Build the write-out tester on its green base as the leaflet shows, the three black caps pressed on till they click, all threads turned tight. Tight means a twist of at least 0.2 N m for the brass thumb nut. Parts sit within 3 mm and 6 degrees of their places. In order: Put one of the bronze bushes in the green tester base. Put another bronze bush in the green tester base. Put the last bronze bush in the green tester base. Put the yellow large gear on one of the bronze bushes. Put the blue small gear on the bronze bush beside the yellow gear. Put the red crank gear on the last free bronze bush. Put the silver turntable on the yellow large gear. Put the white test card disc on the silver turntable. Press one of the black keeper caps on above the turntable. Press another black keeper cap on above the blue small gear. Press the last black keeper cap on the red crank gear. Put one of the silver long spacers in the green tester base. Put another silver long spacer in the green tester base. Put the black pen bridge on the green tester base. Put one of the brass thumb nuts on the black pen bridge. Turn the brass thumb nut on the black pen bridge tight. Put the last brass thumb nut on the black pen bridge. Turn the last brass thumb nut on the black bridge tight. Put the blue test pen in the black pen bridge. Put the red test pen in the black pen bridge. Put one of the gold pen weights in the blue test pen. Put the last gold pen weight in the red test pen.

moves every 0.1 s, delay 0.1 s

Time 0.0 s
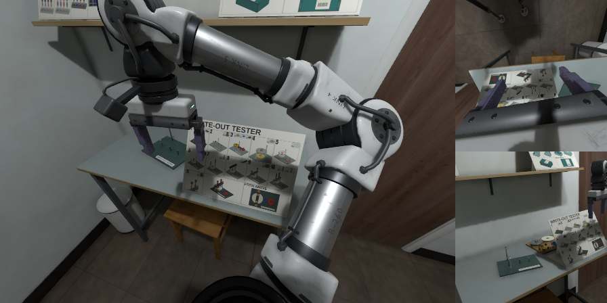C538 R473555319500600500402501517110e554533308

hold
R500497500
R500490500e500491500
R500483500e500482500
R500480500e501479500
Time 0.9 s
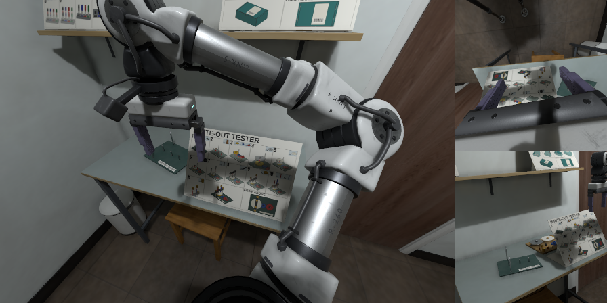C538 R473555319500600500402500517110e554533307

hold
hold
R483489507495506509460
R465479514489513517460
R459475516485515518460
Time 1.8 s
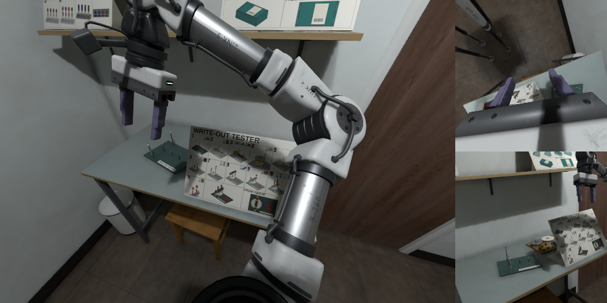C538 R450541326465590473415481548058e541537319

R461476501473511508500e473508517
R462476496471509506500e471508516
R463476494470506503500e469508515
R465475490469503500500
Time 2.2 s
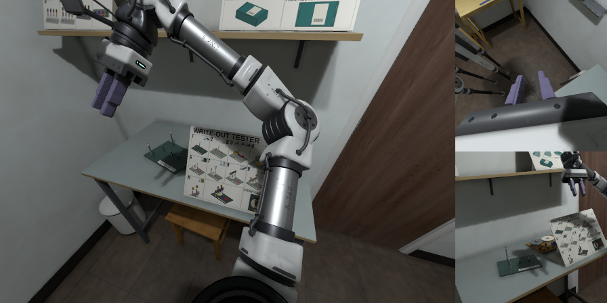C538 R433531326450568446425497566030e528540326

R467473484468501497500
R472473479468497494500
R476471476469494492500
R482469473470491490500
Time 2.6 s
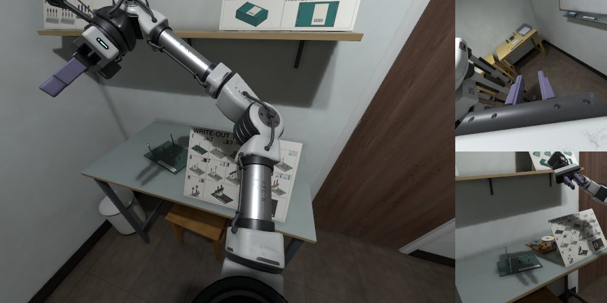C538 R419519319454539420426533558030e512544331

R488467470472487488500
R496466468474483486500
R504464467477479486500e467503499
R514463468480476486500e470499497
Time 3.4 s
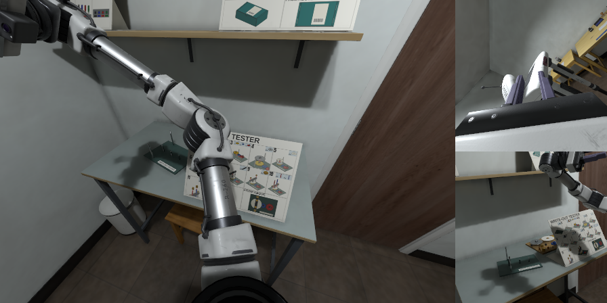C538 R426488293519488403443580479030e484548330

R559477492501464493500e474513497
R565486501506464497500e471518497
R569495509510464500500e468522496
R570506519514466505500e464524492
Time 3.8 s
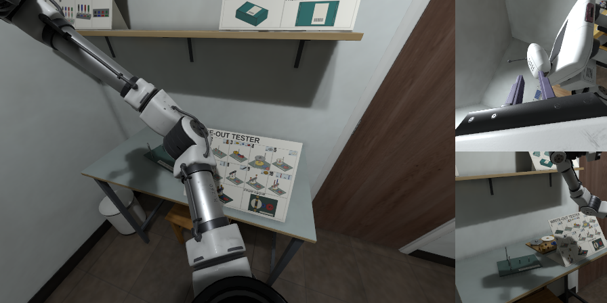C538 R452480291565488425469586459030e472556329

R570517526517467510500e464523489
R566530533520470514500e461523485
R561541538521474519500e458522480
R551554541521479524500e458519476
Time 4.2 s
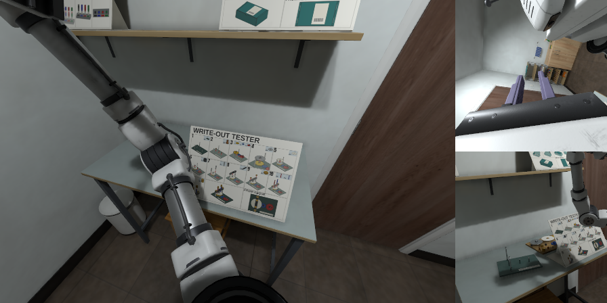C538 R482488303592515463472591470030e456565323

R541564542521483528500e458515471
R529573540521488531500e453510461
R517580537519492534500e454504455
R504584531515497536500e458498451
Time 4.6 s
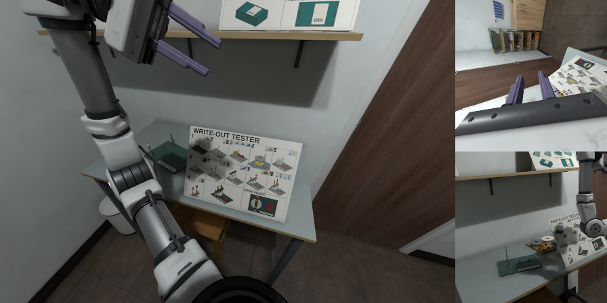C538 R498516321580559495441580488030e437570307

R493586524512502538500e465492452
R482586515508507538500e471484451
R474584506504510538500e476480451
R467578497500512537500e481470448
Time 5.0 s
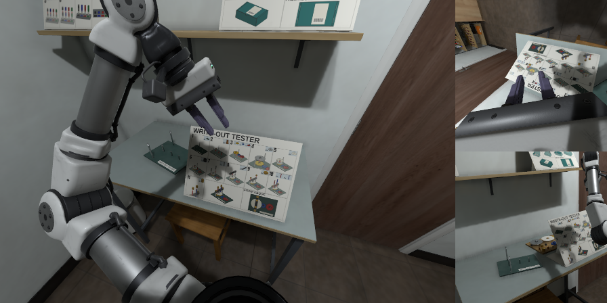C538 R494553330537593505407537502030e424565286

R464568490498514533500e488463448
R476541491498509520500e496473467
R492514496499503507500e500489489
R499501500
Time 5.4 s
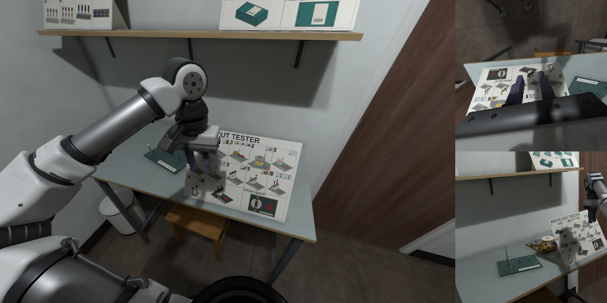C538 R483577327500600500401500517030e421554272

hold
hold
hold
hold
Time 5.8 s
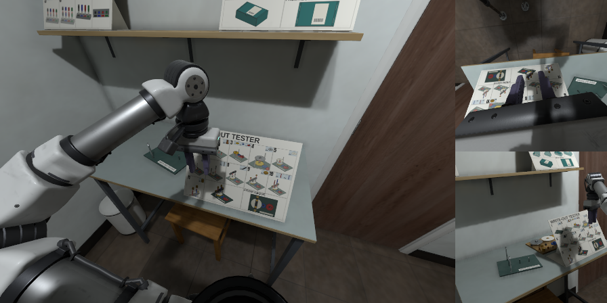C538 R483577327500600500401500517030e421554272

B504503500
B511509500
B519516500
B526521500
B533526500
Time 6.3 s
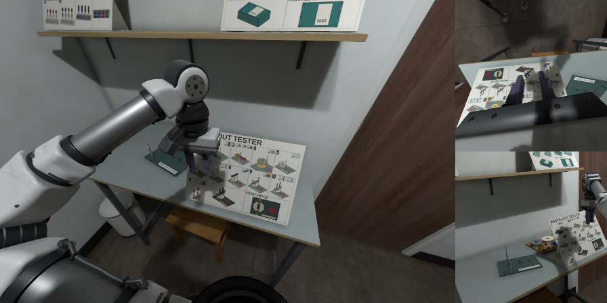C538 R483577327500600500401500517030e420554274

B539531501
B543535501
B546538500
B549540500
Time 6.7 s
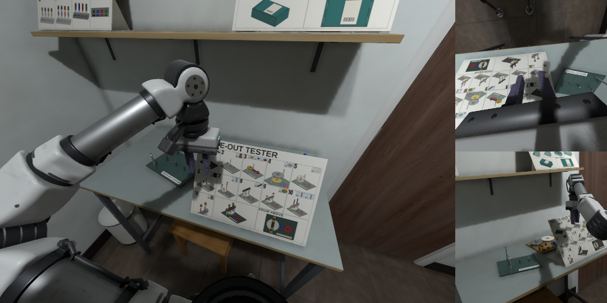C538 R483577327500600500401500517030e419554275

B550541500
B550541501
B549540501
B546537500
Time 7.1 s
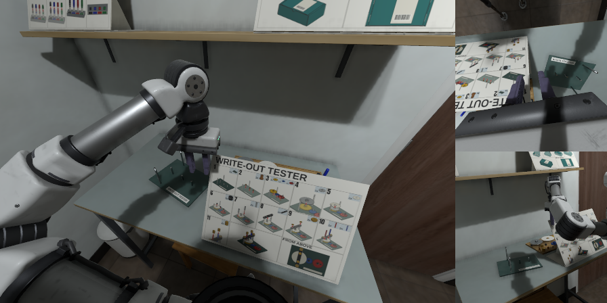C538 R483577327500600500401500517030e419554275

B542534500
B538531500
B532526500
B526521500
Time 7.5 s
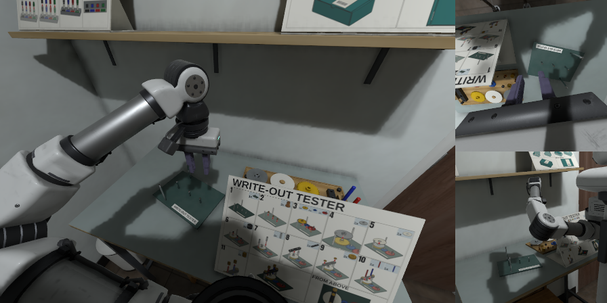C538 R483577327500600500401500517030e420554273

B518515501
R501499499 B511509500
hold
hold
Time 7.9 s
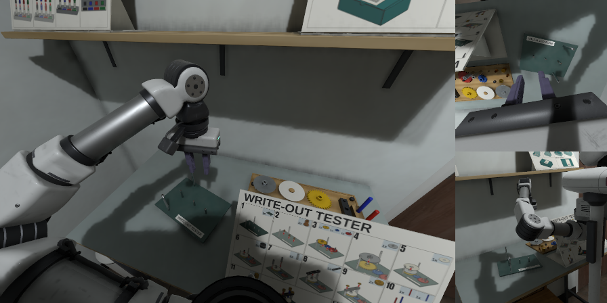C538 R483577327500600500401500517030e421554272

hold
hold
hold
hold
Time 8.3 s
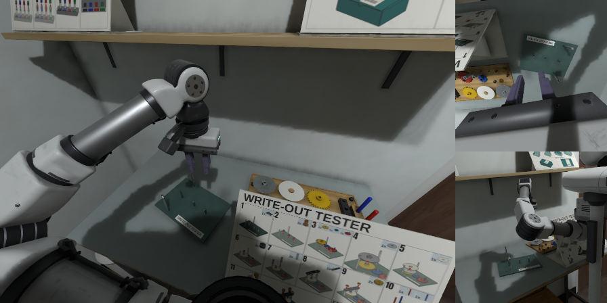C538 R483577327500600500401500517030e421554272

hold
R502511500e499497494
R504525502e499493489
R508538503e501488488
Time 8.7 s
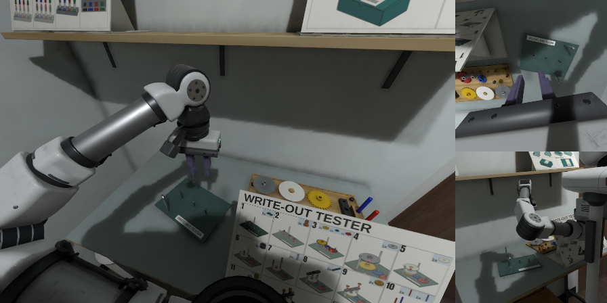C538 R484582328500600500401500517030e421553270

R511547504e500497496
R515551505e499509508
R519550507
R524547509501498500500
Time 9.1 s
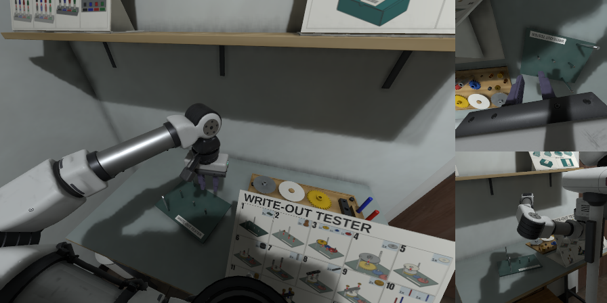C538 R490603330500600500401500517030e421555273

R528544510501496500500
R534539513500495499500
R540532515501494499500
R543523516501494500500
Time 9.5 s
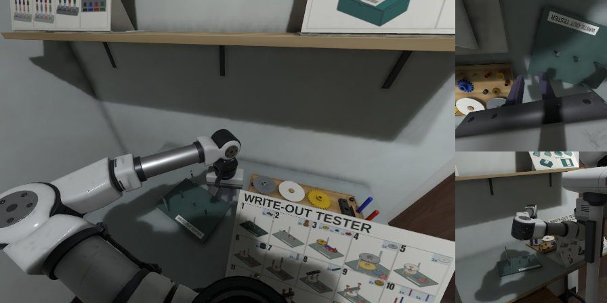C538 R505620336500600500400500509030e427559289

R542515516501494500500
R536511514501494499500
R530508511501496499500
R521505508500497499500
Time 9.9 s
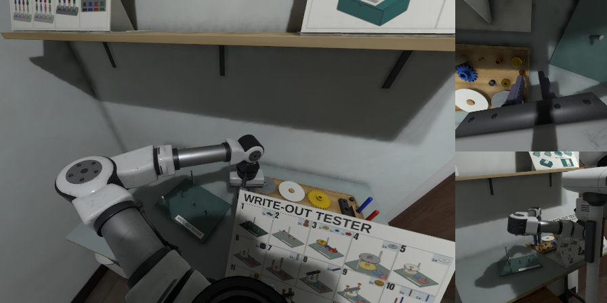C538 R521626342501600501400501501030e437560305

R513503505500498500500
R506502503
hold
hold
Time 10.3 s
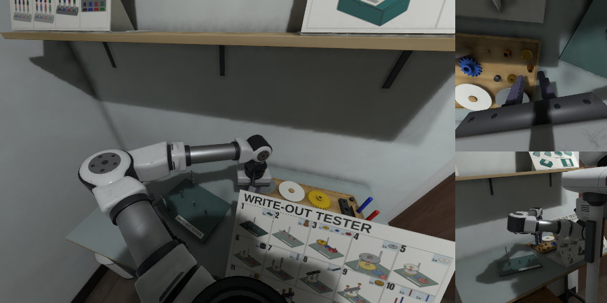C538 R524627343500600501400500499030e440560309

hold
hold
R501508499
R501517498500500499500
R501520499
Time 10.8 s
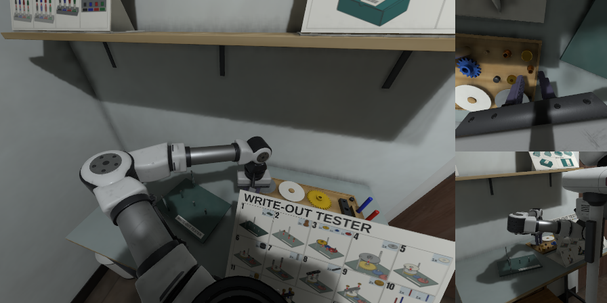C538 R524630343501600501400501499030e440562309

R500519499
R501515500
R501510500
R500505500
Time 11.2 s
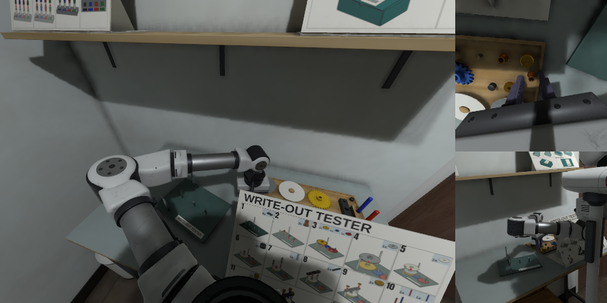C538 R525637343501600501400501499030e440566310

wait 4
R500500500500500500470
hold
hold
hold
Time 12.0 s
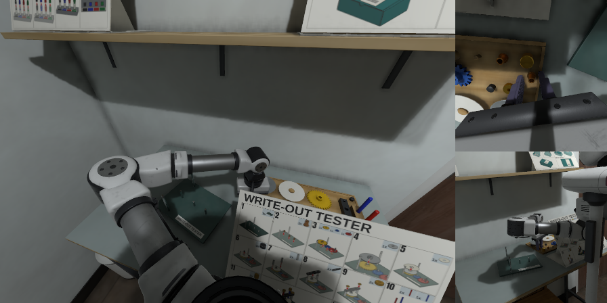C538 R525637343501600501400501499026e440566310

hold
hold
hold
hold
R500495500
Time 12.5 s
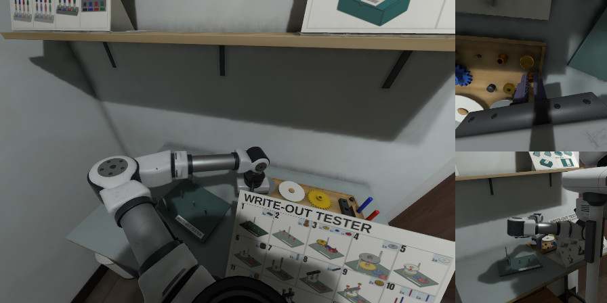C538 R525637343501600501400501499011e440566310

R499486500
R490478501
R476473503
R463475504
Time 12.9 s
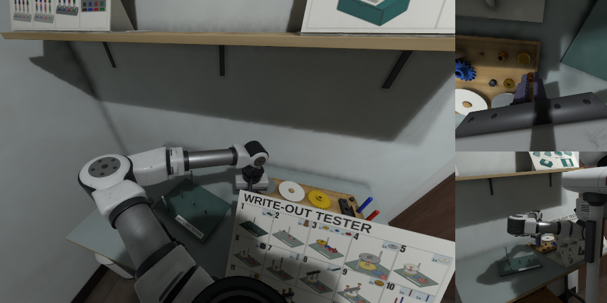C538 R520629343501600501400501500011e437562305

R454482504
R451490505
R449494505
R449495505499500501500
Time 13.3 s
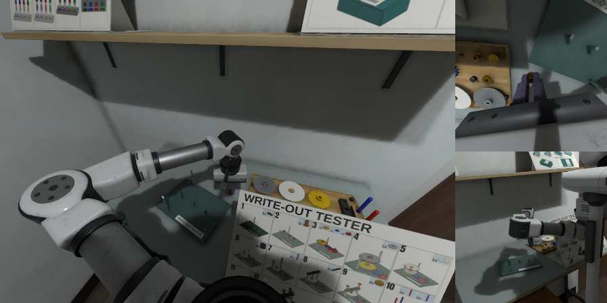C538 R499623345502600501400502500011e426561289

R449495505
R449496505
R449496505
R451496505
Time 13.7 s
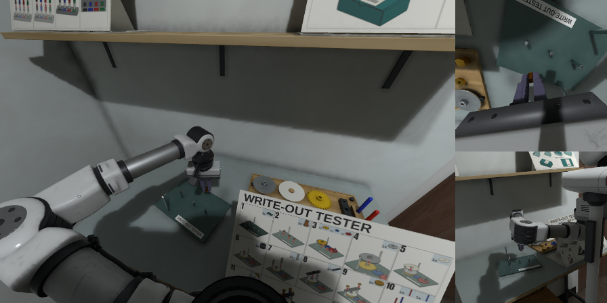C538 R476621348501600500400501500011e420562276

R455496505
R460496504
R467497503
R475498502
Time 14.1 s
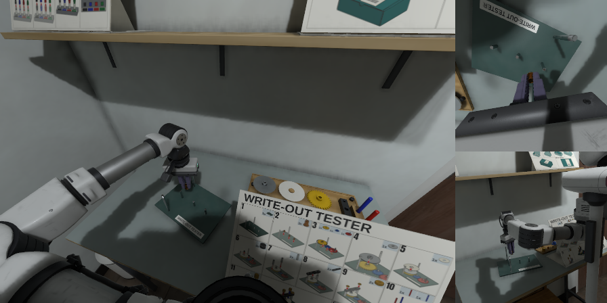C538 R459620350501600500400501500011e418563268

R483499502
R491499502
hold
R499500500
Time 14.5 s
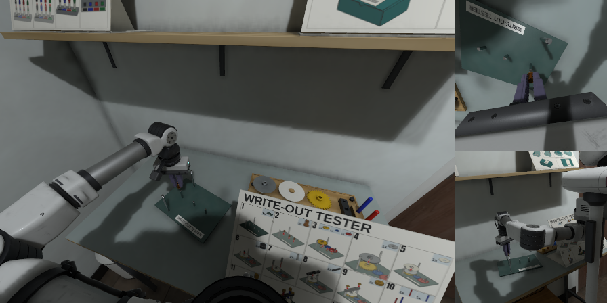C538 R454619350501600500400501500011e418563267

hold
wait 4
R501506500500500500505
R502512500
R502513500
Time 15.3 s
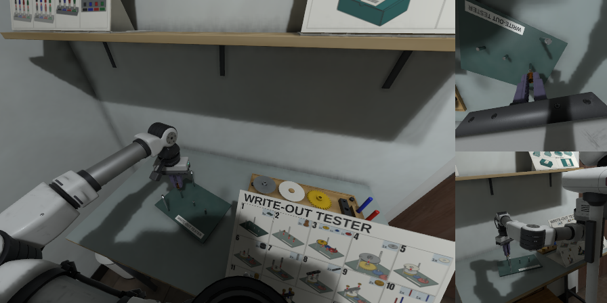C538 R454621350501600500400501499011e417564267

R501511499
R500511499501500500500
R500512500
R500517500
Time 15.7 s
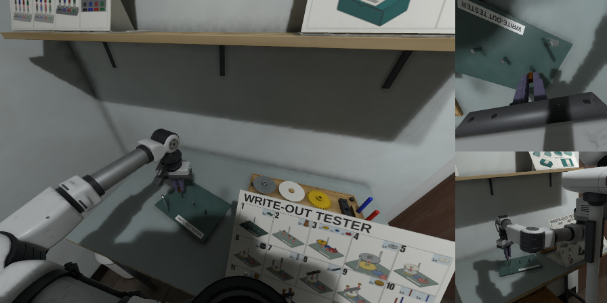C538 R455626350501600501400501500011e417567267

R500521500
R501520501
R501516500
R501511500
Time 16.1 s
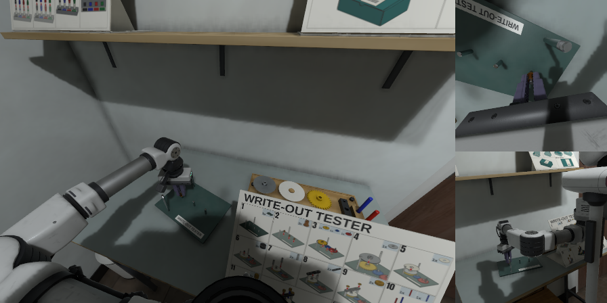C538 R455634350501600501400501499011e417571267

R500508500
hold
R501501500
hold
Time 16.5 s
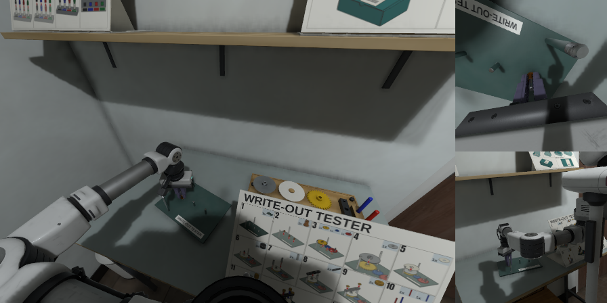C538 R455637350501600501400501499011e417572267

hold
hold
R500501500500500500511
hold
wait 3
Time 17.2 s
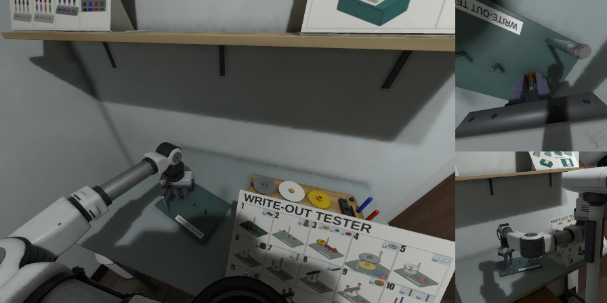C538 R455637350501600501400501499022e417572267

hold
R500496500
R500490500
R500487500
R500489500
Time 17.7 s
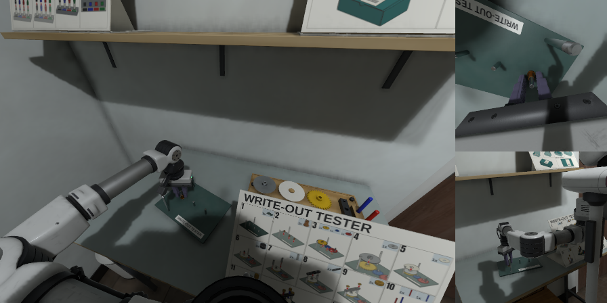C538 R455634350501600501400501499022e417570267

R500493500
hold
hold
hold
R500489500
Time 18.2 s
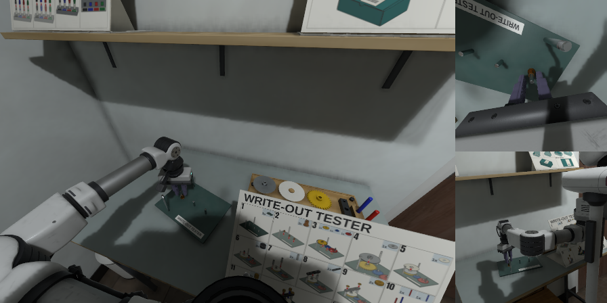C538 R455632350501600501400501499022e417569267

R500475500
R500461500
R502452500500499500508
R510451499
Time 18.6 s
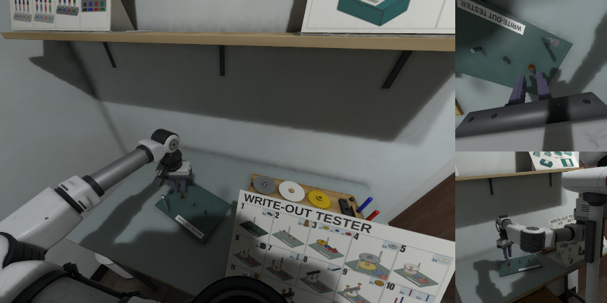C538 R455619350501600501400501499022e418561266

R521457496499499500500
R536473492499497500500
R548488490500496500500
R552497489500495499500
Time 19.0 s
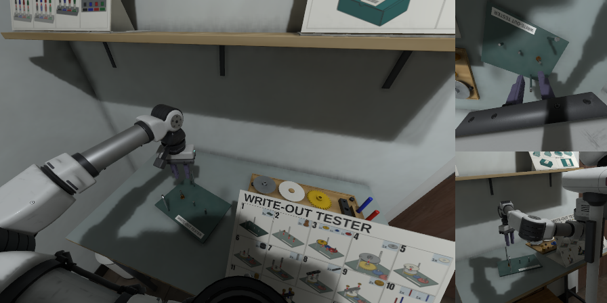C538 R467604347500600501400500496030e421553270

R552500489500495499500
R553501488500495499500e512487521
R553500488500496500500
R553500489500496500500e514496531
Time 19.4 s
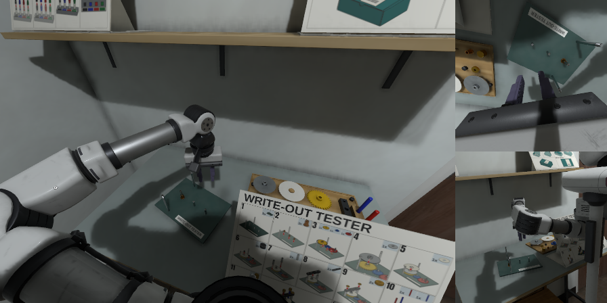C538 R490604342501600501401501488030e426548279

R553500489500496499500e515505536
R553500489500495499500e519500535
R552500488499495499500e523501537
R553500488500496499500e526505540
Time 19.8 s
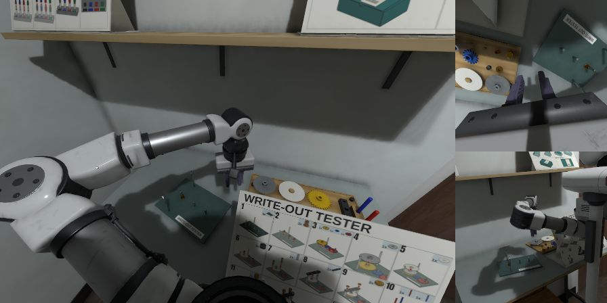C538 R513604337500600501402501481030e434548295

R553500489500496500500e530498538
R552500489500495500500e535501539
R553500489500495499500e538504538
R553500489500496499500e542499534
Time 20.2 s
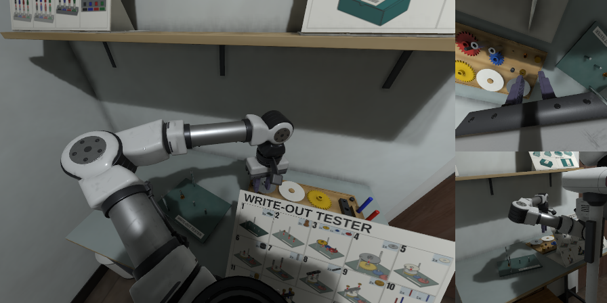C538 R536604332500600501403501475030e449549313

R552500488500496500500e545495530
R552500488500496500500e548505531
R553500489500495499500e549507528
R553500489500495499500
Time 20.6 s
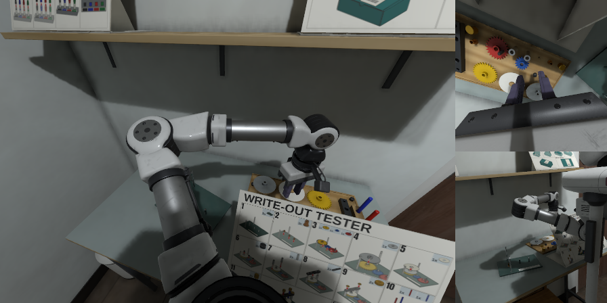C538 R559604327500600500405500469030e471549326

R553500488501496499500
R553501488501496499500
R552503489500495499500e553512514
R548509490500495499500e550518512
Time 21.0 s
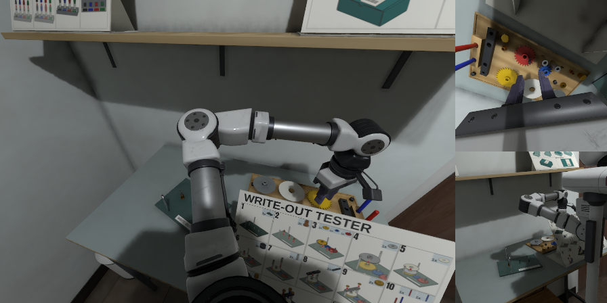C538 R582604322501600501408501462030e494549332

R542516491500496500500
R531520493
R519522496500499499500
R508519498
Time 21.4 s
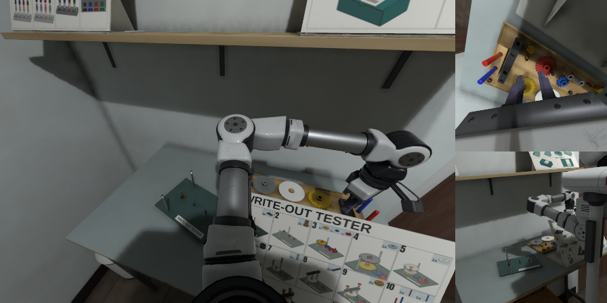C538 R598611318500600500410500457030e509554335

R503514499
R501507500
R500502500
hold
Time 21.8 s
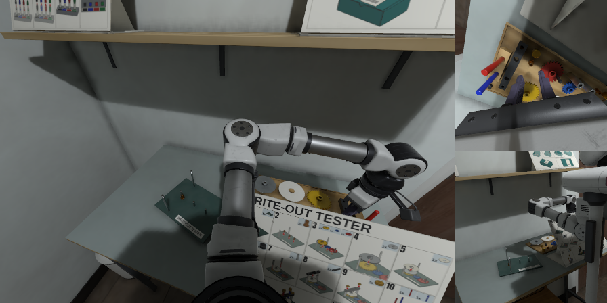C538 R600616318501600500410501457030e510556335

hold
hold
Re500493498
Re500478493
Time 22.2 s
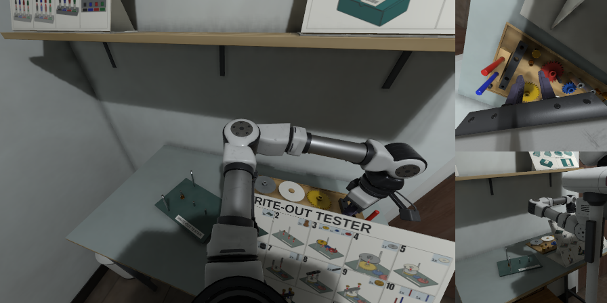C538 R599616318501600500410501457030e510555335

Re501468489
R500499501e502466487
Re503468486
Re503469485
